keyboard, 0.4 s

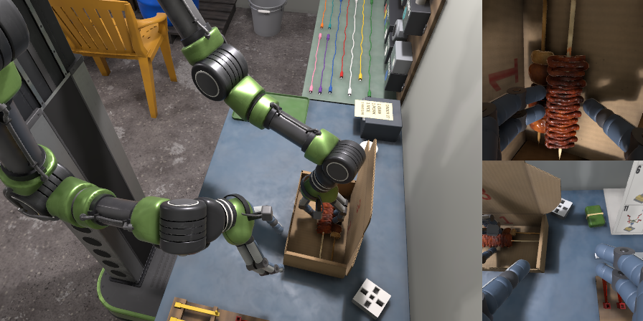R 42 689 313, 64 76 -13, -16 -4 -99, 70, tips 0 -44 146, 12 43 147, -12 43 147. L 193 871 486, 27 96 -7, -93 28 25, 39, tips 0 31 145, 12 -26 145, -12 -26 145. Base. Camera 1684, -3 79 61, 100 4 0

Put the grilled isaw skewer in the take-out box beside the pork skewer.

R> d21 f16 s38 k16 q12 j3 z16 L> a1 r63 w20 k3 q8 l11 z29 thumb 0 13 0 index 0 -16 1 middle 0 -15 1
